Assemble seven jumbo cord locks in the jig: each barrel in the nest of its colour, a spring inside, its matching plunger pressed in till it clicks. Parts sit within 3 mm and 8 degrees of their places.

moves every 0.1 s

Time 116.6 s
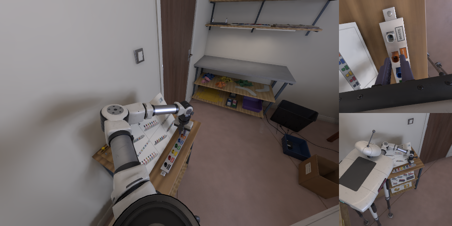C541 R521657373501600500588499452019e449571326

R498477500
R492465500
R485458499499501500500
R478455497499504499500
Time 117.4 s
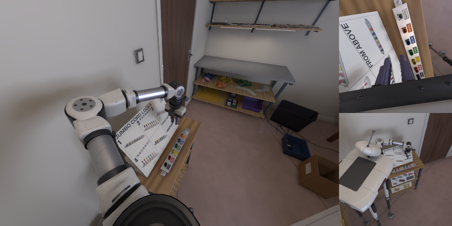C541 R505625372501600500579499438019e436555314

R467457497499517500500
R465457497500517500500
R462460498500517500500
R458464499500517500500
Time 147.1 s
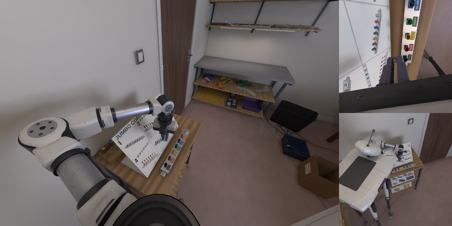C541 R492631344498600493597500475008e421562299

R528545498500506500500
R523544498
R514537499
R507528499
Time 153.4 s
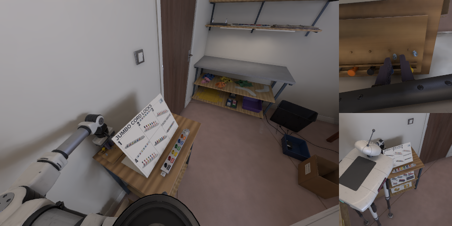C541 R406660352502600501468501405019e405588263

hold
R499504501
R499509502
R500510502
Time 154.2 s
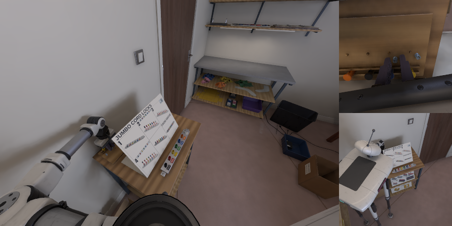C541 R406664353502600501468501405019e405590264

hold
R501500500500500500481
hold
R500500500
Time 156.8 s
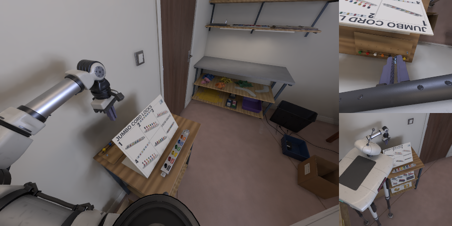C541 R434595349500600500490500401008e408554265

R551499485500487499500
R551509485500487499500
R549518485499487499500
R546526487499487499500
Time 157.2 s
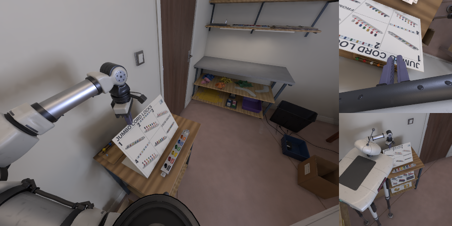C541 R455598343501600500509500400008e409551267

R543532489500487500500
R540537491500487500500e505501513
R538539492500487499500
R534541494500487500500
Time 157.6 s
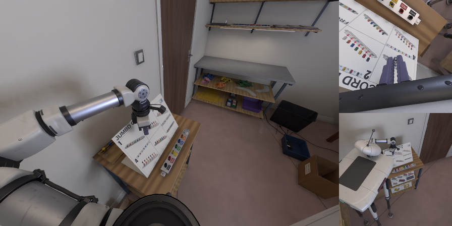C541 R473611338501600499528499404008e411549273

R532543495501487500500
R532545494501487500500
R532545494500487500500
R531545494500490500500
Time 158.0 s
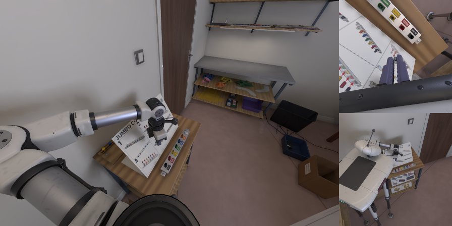C541 R486629335500600499546499411008e415553284

R529545495500493500500
R525544495501496500500
R521542496
R513536497
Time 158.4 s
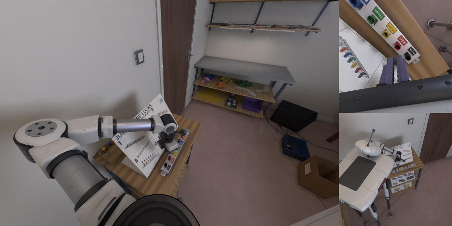C541 R496646333500600500552499414008e419562297

R506527499
R502515500
hold
R500500500
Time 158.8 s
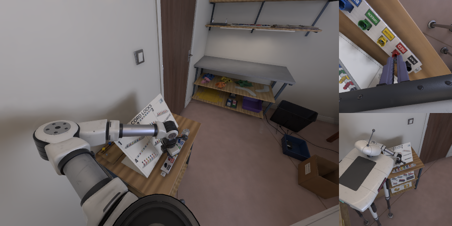C541 R499655333501600500552499414008e421566300

hold
hold
R500502500
R500503499
R500505499
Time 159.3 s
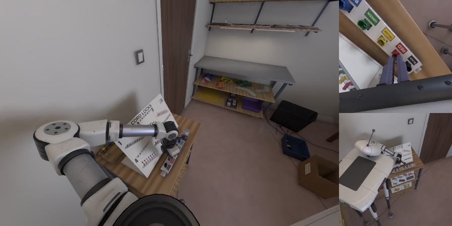C541 R499656333501600500552500414008e421566300

R500505499
R500506500
R500505500
R500503500
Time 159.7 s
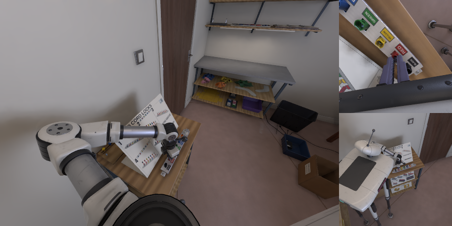C541 R499658332501600500552499414008e421568300

hold
hold
R500500500500500500511
hold
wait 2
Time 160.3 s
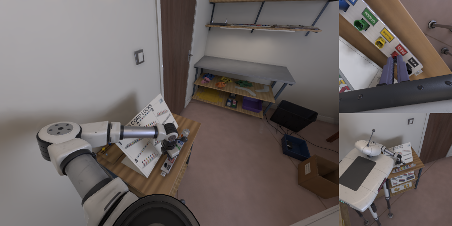C541 R499659332501600500552499414015e421568301

hold
hold
hold
hold
R500489500
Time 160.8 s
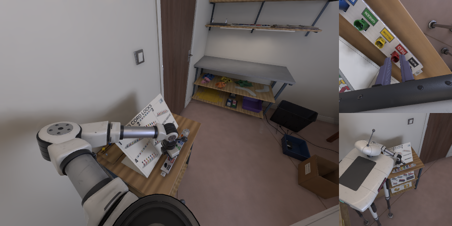C541 R499658332501600500552499414019e421568300

R499477500
R493466501e493484486
R487460501e490481479
R480455500499498500500e488475472
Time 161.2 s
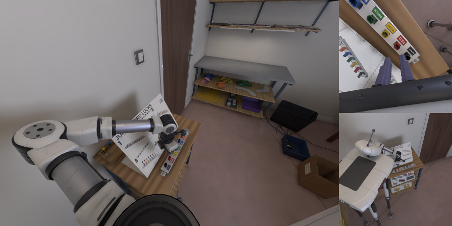C541 R495643333501600500552500414019e418561295

R476454500499496500500
R473454501500494500500
R471455501500493500500
R469455500500493499500
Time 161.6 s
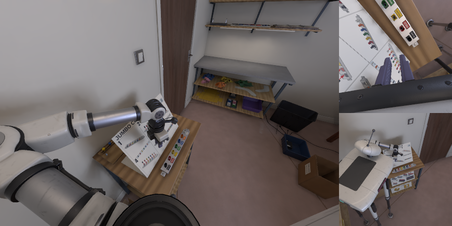C541 R484624333501600500559500419019e414551281

R469455501499492499500e493486466
R467457502499492500500e491502473
R465459502499492500500e492506476
R461463504500492500500
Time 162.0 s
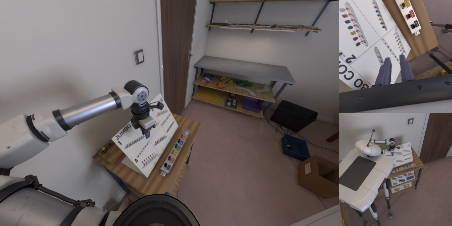C541 R469606334501600500568499427019e410549268

R458466505500492500500
R455472507499492500500
R452479509499492500500
R449487511500492500500
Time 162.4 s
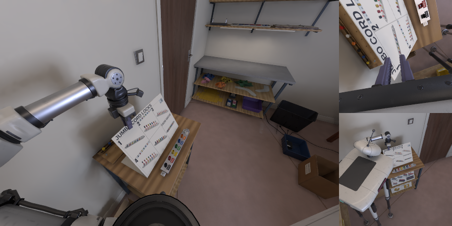C541 R450595338502600500576499435019e409547259

R448494512500492500500
R448502511500492501500
R449510511500492501500
R452520509500492501500
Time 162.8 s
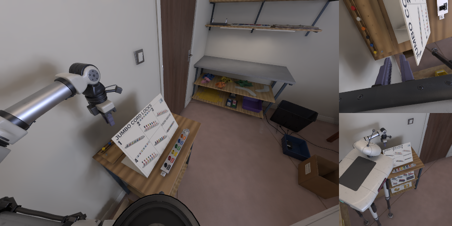C541 R428597343502600500583498444019e408549256

R456528507500492501500e497508496
R462536503500493501500e496511494
R467541500500495501500e495516495
R474546498
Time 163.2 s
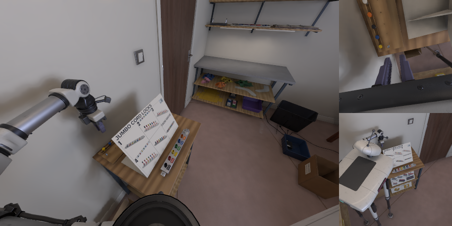C541 R413613344501600500588499452019e406555255

R478549497
R482550496
R483550496
R485551496
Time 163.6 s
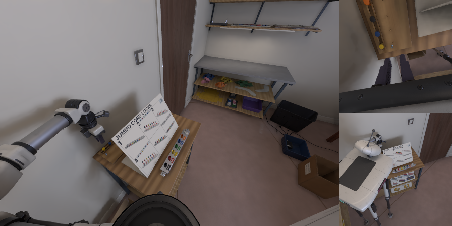C541 R406634342501600500588499452019e404566253

R487551496
R491549497
R494546498
R497538499
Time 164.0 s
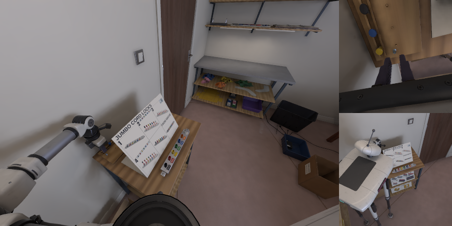C541 R402654341502600500588499452019e403576253

R499528500
R500515500
hold
hold
hold
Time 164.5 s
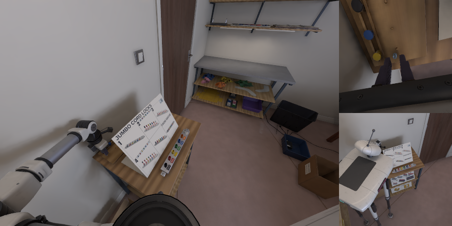C541 R402659341501600500588499452019e403580254

R500505500
R500509501
R500510501
R499508500
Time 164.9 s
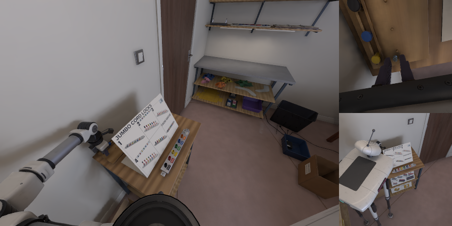C541 R402663342501600500588499452019e403581255

R500505500
R500503500
hold
R500501500
R500500500500500500481
hold
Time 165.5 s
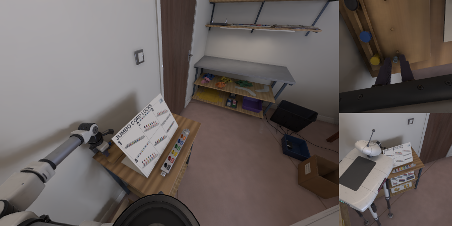C541 R402664342501600500588499452019e403582255

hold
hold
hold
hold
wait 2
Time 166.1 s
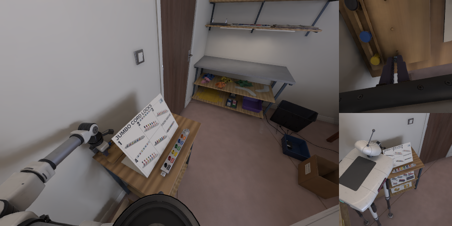C541 R402664342501600500588499452008e403582255

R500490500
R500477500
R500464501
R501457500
